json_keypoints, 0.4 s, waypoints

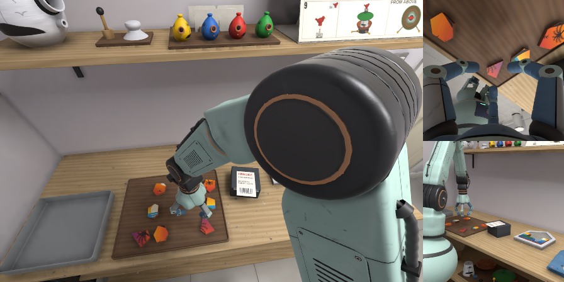R 333 222 107, -1 -1 -100, 26 -96 1, 54, tips 0 -35 137, 30 17 136, -31 17 136. Base. Head -8 45. Camera 54 199 717, 70 -10 -71, -14 -99 0
{"arm": {"points": [334.2, 223.9, 226.8, 323.1, 257.9, 106.4, 342.7, 186.3, 107.2], "thumb": [0.0, -35.5, 136.7], "index": [30.4, 16.9, 136.1], "middle": [-30.7, 17.2, 136.4]}, "base": [0.0, 0.0, 0.000], "head": [-0.139, 0.786]}

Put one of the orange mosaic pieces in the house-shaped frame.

{"arm": {"points": [303.4, 338.7, 198.6, 283.4, 371.4, 79.0, 320.9, 306.8, 78.3], "thumb": [0.0, -35.2, 136.9], "index": [30.2, 16.9, 136.7], "middle": [-30.5, 17.2, 136.5]}}
